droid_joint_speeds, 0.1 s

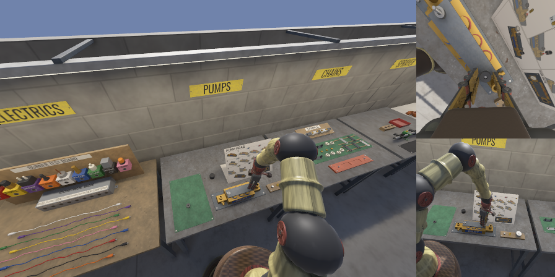R joints 9 28 39 86 0 27 -88, 584 -87 109, 0 0 -100, 98 -19 0, 37. Torso joints 415. Base. Camera 62 196 1058, 72 5 -69, 7 -100 0

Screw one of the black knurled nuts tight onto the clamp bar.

[0.00, 0.00, 0.00, 0.00, 0.00, 0.01, -1.17, 1.00, 0.000, 0.000, 0.000, 0.00]
